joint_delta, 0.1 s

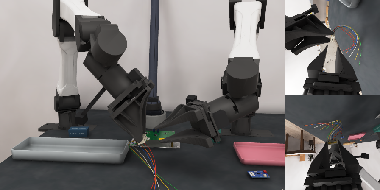R joints 34 23 86 41 58 -45, 409 11 105, 5 67 -74, -100 6 -2, 31. L joints 13 12 127 -14 39 54, 410 62 110, 34 -87 -36, 0 38 -92, 28. Camera 981 98 310, -97 -13 -20, -13 99 -1

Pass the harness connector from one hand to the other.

R500500500500500500496 L528528511443501533500
